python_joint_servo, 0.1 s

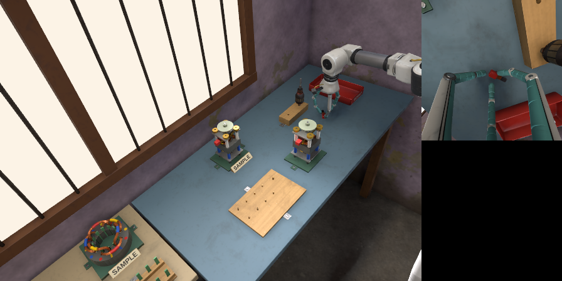R joints 93 58 -103 45 -84 75 -142, 637 -587 35, 6 -7 -100, 63 -77 9, 31, tips 0 -22 200, 19 11 199, -19 11 200. Torso joints 314. Base. Camera 95 497 1004, 59 -43 -68, -69 -71 -15
arm.servo_j([1.620, 1.016, -1.805, 0.792, -1.460, 1.314, -2.487])
arm.gripper.move(0.031)
arm.move_thumb(0.000, -0.022, 0.200)
arm.move_index(0.019, 0.011, 0.199)
arm.move_middle(-0.019, 0.011, 0.200)
torso.move(0.314)
base.move(0.000, 0.000, 0.000)

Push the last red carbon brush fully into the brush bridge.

arm.servo_j([1.583, 0.997, -1.799, 0.756, -1.445, 1.293, -2.511])
arm.move_middle(-0.020, 0.011, 0.199)
